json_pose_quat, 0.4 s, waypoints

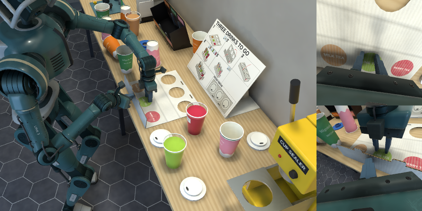R 386 47 902, 45 74 -50, 86 -51 0, 0. L 468 83 865, -1 -1 -100, 41 -91 1, 30. Base. Camera 578 -1022 1927, -4 70 -71, 100 5 0
{"right": {"position": [0.386, 0.047, 0.902], "rotation": [0.244, -0.754, -0.428, -0.434], "gripper": 0.000}, "left": {"position": [0.468, 0.083, 0.865], "rotation": [0.005, 0.977, 0.212, -0.006], "gripper": 0.030}, "base": [0.000, 0.000, 0.000]}

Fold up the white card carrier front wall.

{"right": {"position": [0.414, 0.066, 0.880], "rotation": [0.231, -0.764, -0.378, -0.470]}, "left": {"position": [0.461, 0.082, 0.849], "rotation": [0.008, 0.977, 0.214, -0.021]}}
